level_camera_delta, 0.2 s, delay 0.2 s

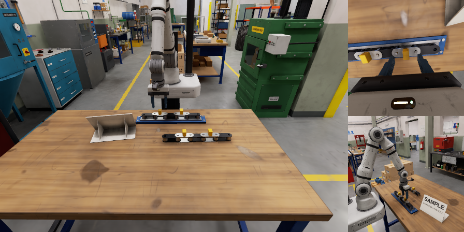R -88 451 874, 0 100 0, -100 0 1, 59. Base. Camera 551, -1 51 86, 100 1 0

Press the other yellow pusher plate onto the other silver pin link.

R500444500500500500523 B500500500
